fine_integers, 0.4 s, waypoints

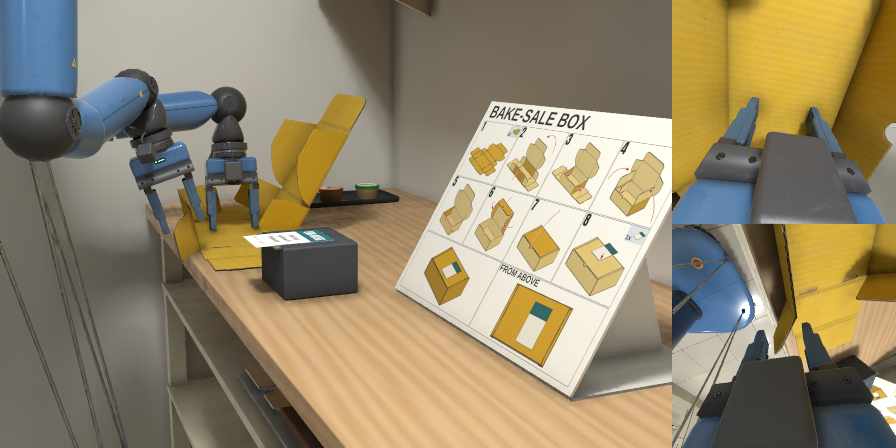R 277 -29 923, 29 -8 -95, 94 -17 30, 50. L 417 123 877, -3 -20 -98, -98 18 0, 69. Base. Camera -77 -1403 1196, 41 89 -20, 91 -42 -1
27698,-2910,92275,22088,18442,2523,5004,41701,12303,87711,19136,-22846,1954,6889,0,0,0

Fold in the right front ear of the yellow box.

28312,-2718,92126,22094,18454,2480,5004,41604,12382,86122,19045,-22782,1973,6964,-9,-17,1
